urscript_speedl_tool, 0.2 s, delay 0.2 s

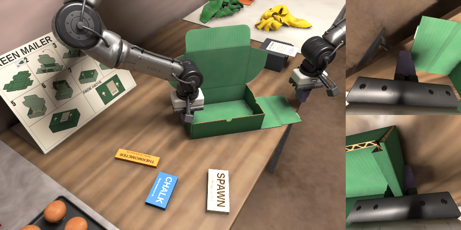R 36 653 676, 0 100 0, -98 0 -18, 9. L 429 626 749, 0 100 0, -98 0 -19, 0. Base. Camera 1476, -1 69 73, 100 1 0

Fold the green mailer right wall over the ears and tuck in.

speedl(in_tool([0.000, 0.000, 0.000, 0.00, 0.00, 0.00]), a=5) # right
rq_move(255) # right
speedl(in_tool([-0.002, -0.001, 0.065, 0.00, 0.00, 0.00]), a=5) # left
rq_move(255) # left
set_base([0.000, 0.000, 0.00])
